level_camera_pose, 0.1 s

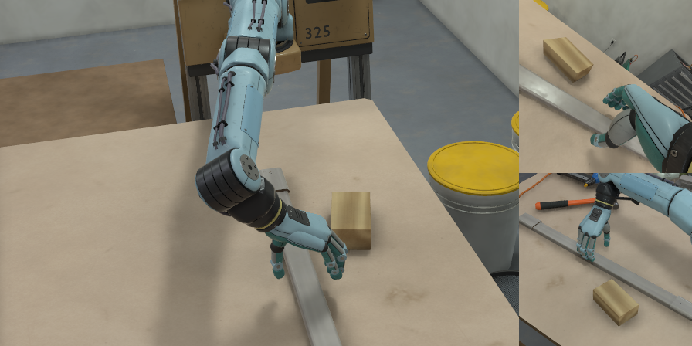R 27 853 1092, 0 100 8, 98 -1 18, 67, tips 15 6 125, 21 88 125, 4 88 125, -12 89 122, -28 90 109. Camera 906, -3 52 85, 100 6 0
R507713523500600508598499518067t500500500i500500500m500500500r500500500l500500500

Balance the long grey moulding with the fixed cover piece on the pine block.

R507718523500600508598499518061t500503500i500495500m500495500r500495500l500496500
